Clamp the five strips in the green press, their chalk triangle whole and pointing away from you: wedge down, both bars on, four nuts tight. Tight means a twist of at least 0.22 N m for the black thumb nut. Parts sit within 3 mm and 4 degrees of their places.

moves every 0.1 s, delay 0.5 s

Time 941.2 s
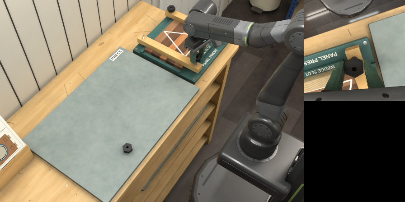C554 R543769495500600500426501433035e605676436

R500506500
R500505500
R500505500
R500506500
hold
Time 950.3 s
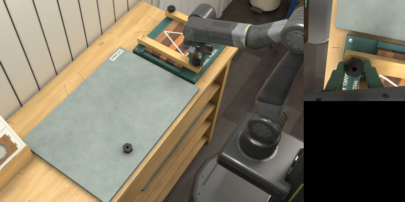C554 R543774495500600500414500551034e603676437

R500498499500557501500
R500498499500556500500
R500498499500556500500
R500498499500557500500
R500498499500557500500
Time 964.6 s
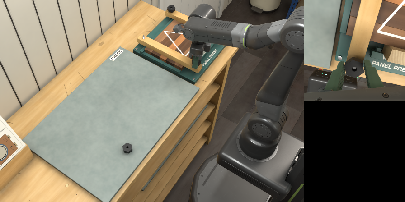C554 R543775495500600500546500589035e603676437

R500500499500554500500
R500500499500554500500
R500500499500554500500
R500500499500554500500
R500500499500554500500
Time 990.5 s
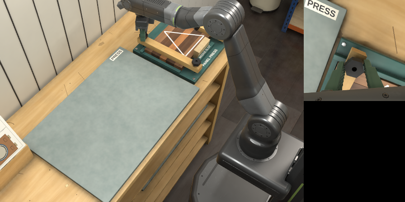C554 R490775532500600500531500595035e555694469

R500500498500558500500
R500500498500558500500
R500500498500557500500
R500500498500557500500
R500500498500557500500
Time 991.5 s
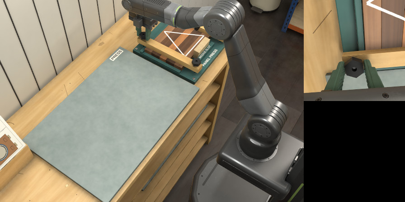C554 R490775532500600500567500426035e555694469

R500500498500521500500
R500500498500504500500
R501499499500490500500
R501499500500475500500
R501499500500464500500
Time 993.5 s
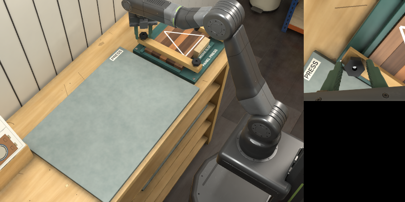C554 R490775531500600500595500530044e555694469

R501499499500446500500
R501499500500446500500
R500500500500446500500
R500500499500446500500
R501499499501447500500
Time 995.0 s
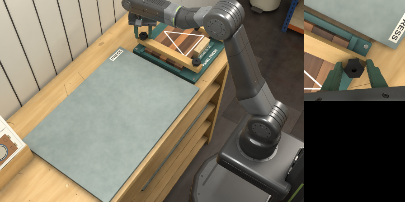C554 R490775531500600500401500490044e555694469

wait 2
R500500499500514501500
R500500499500529501500
R500500499500542501500
R500500499500550501500
R500500499500553501500
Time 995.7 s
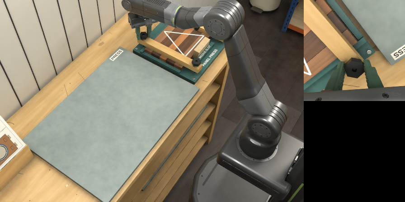C554 R490775531500600500407500464034e555694469

R500500499500553501500
R500500499500554501500
R500500499500554501500
R501500499500554500500
R501500498500554500500
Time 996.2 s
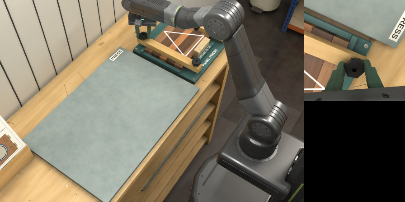C554 R490775531500600500404500529034e555694469

R501500498500554500500
R501500498500554500500
R501500498500554500500
R501500498500554500500
R501500498500554500500
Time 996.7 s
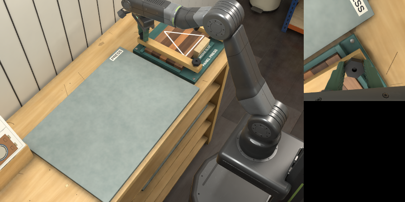C554 R490775532500600500472500596034e555695469

R501500498500554500500
R501500498500554500500
R501500497500554500500
R500500497500554500500
R500500497500553500500
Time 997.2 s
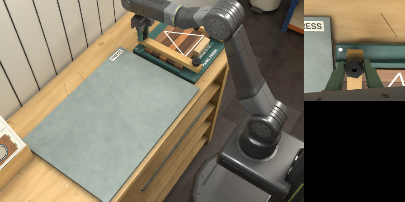C554 R490775532500600500565500576034e555695469

R500500497500553500500
R500500497500554500500
R500500497500554500500
R500500497500554500500
R500500498500554500500
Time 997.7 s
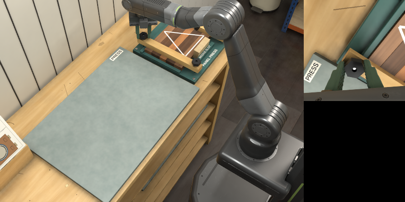C554 R490775532500600500599500487034e555694469

R500500498500553500500
R499500498500548500500
R499500498499541500510
R499500498499531500509
R499500498500520500500
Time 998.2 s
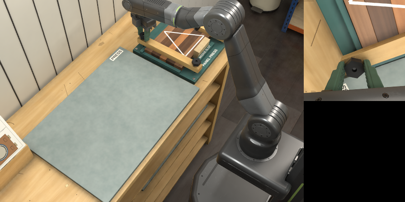C554 R491775532500600500544500410034e555694469

R500499499500504500500
R501498499500489500500
R501499500500475500500
R501499500500464500500
R501499500500454500500
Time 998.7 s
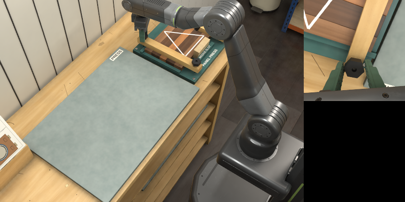C554 R490776531500600500472500404044e555695469

R501499499500448500500
R501500499500446500500
R501500499500445500500
R501499500500445500500
R501499500500445500500
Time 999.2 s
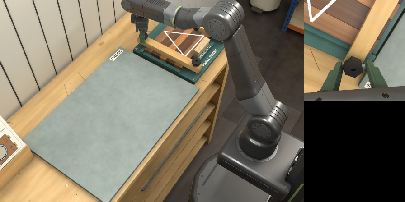C554 R490775531500600500510500400043e555694469

R501499499500445500500
R501499499500445500500
R500499499500445500500
R500500500500446500500
R501500500500446500500
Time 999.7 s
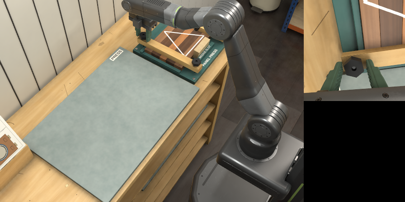C554 R490775531500600500589500454043e555694469

R501499500500445500500
R501499499500445500500
R501499499500445500500
R501499499501445500500
R501499500501445500500
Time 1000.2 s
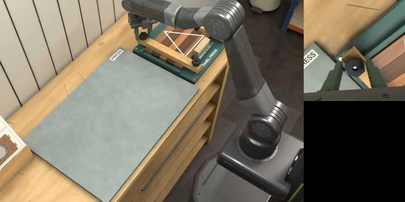C554 R490775531500600500586500551043e555694469

R500499499500445500500
R500500499500445500500
R501500500500445500500
R501499500500445500500
R501499500500446500500
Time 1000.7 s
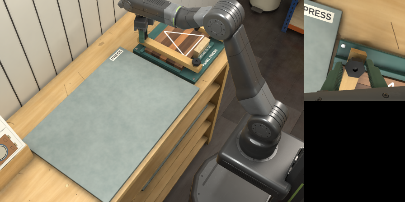C554 R490775531500600500503500600043e555694468

R501499499501446500500
R501499499501445500500
R501499499500446500481
R500499500500454500500
R500499500500464500500
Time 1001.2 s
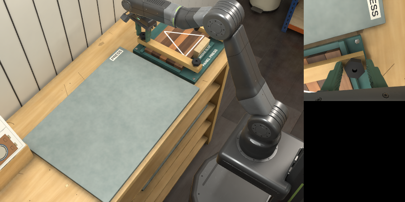C554 R490775531500600500417500555043e555695469

R501499499500480500500
R501500499500493500500
hold
hold
hold
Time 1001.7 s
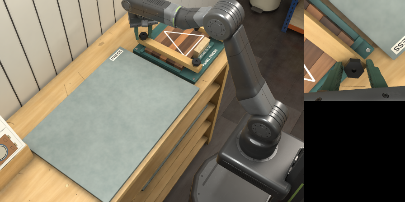C554 R490775531500600500405500467043e555695469

hold
R500500499500512501500
R500500499500525501500
R500500499500540501500
R500500499500550501500
R500500499500554501500
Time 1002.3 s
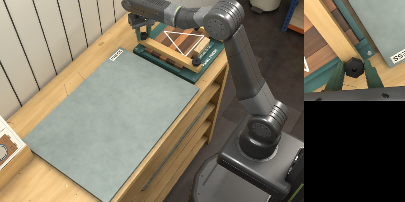C554 R490775532501600500410501456035e555695469

R500500499500555501500
R500500498500555501500
R500500498500555501500
R500500498500555501500
R500500498501555501500
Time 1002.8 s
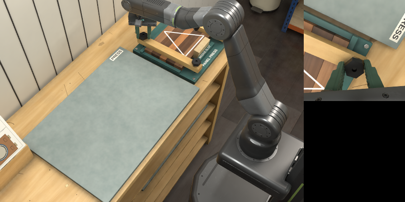C554 R490775531500600500404501527035e555695469

R501500498501555500500
R501500498500555500500
R501500498500555500500
R501500498500555500500
R501500498500555500500
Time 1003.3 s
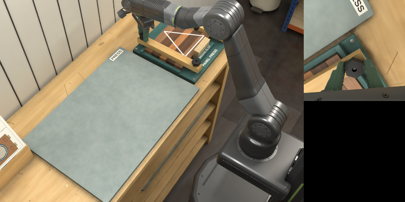C554 R490775532500600500472500596035e555695469

R501500498500556500500
R500500498500556500500
R500500498500555500500
R500500498500555500500
R500500498500554500500
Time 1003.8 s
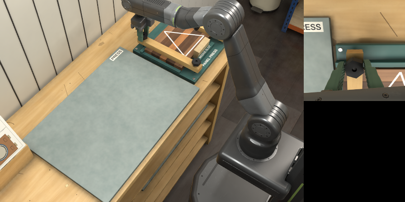C554 R490775532500600500567500574035e555695469

R500500497500546500500
R500500497500535500500
R500500497500520500500
hold
R500500498500501500500
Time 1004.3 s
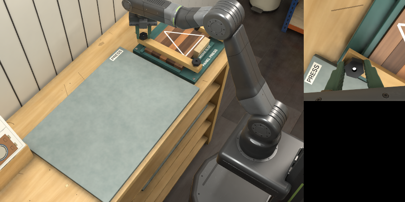C554 R490775532500600500598500483035e555694469

hold
R500500498500501500500
R500500497500509500500
R500500497500518500500
R500500497500523500500
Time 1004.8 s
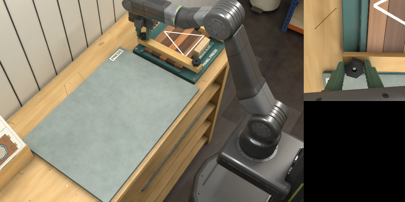C554 R490775532500600500587501451035e555694469

R500500498500524500500
R500500498500523500500
R500500498500523500500
R500500498500524500500
R500500498499524500500
R500500498499524500500
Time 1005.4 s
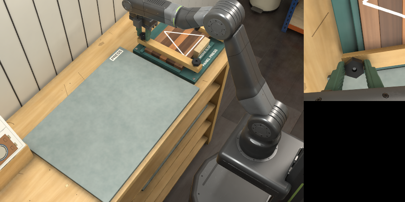C554 R491775532500600500571501429035e555694469

R500500498500524500500
R500500498500525500500
R501500498500524500500
R501500498500519500500
R502500498500513500500
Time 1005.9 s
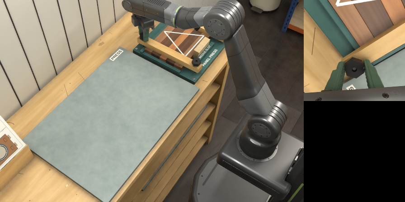C554 R490775532500600500536500407035e555694469

R502500498500511500500
R502500498500511500500
R502500498500511500500
R501499499500498500500
hold
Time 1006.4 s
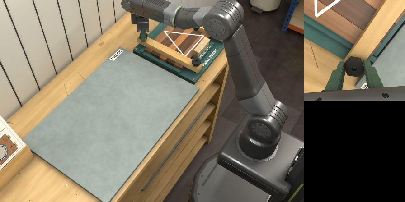C554 R490776532500600500500500400034e555694469

hold
hold
hold
R500499499500498500514
hold
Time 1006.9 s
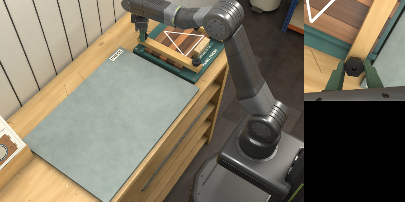C554 R490776532500600500493500400034e555695469

hold
hold
hold
hold
R502486500500499500500
R503475499500495500500
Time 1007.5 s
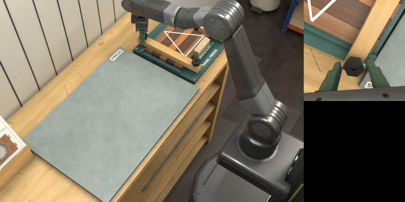C554 R490775531500600500494500400048e555695469

R509474494500479500500
R515481489500461500500
R519489487500450500500
R520496486500446500500
R520499486500444500500
R521499486500444500500
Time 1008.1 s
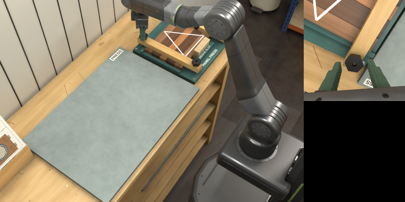C554 R491769531500600500501500400048e557693467

R521499486500444500500
R521499486500444500500
R520499485500444500500
R520499486500444499500
R521499486501444499500
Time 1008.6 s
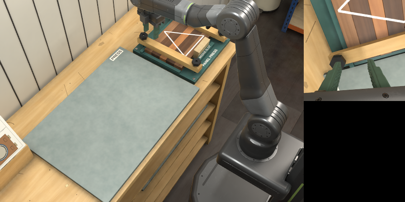C554 R500765524499600500582501442048e567686461

R521499486500444500500
R521499485500444500500
R521499486500444500500
R521499486500444499500
R520499486500444499500
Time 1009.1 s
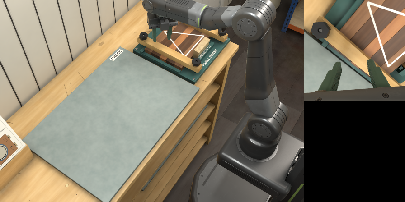C554 R511765517500600500592500540048e577682454

R520499486500443500500
R521499486500443500500
R521499486500444500500
R520499486500444500500
R520500486500444500500
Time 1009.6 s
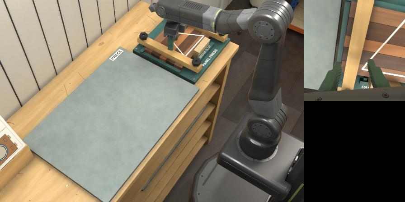C554 R522765510500600500513500599048e586678448

R520500486501444500500
R520499486501444500500
R520501486500445500500
R517509489500454499500
R512518492500466500500
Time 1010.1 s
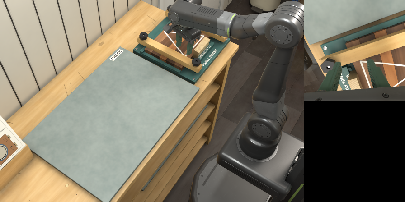C554 R533765502500600500421500561048e597676441

R506522496500481500500
R502521499
R500514500
hold
hold
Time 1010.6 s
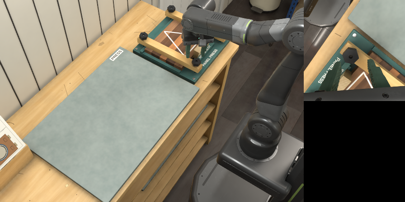C554 R542767496500600501404500473048e605676436

hold
hold
hold
hold
R499500500
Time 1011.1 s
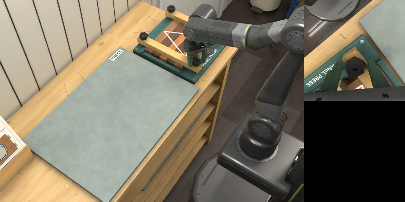C554 R543775495500600500407500463048e603676437

hold
hold
hold
R500499500500500500476
R500500499499501500500
R500500499
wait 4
